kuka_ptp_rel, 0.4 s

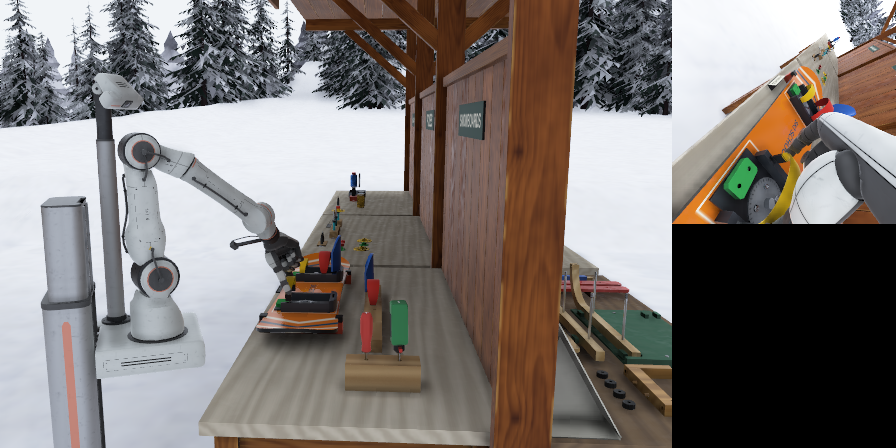R joints -13 -10 137 46 28 -116, 497 169 131, 36 -14 -92, 34 94 -1, 78, tips 22 -1 177, 22 132 178, 9 64 89, -14 60 80, -31 60 72. Torso joints 451. Base. Camera 46 -1780 677, 30 94 -17, 95 -30 0

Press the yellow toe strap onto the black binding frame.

PTP_REL {A1 -0.10, A2 1.05, A3 0.95, A4 4.26, A5 -1.70, A6 -3.79}
GRIP(62.3)
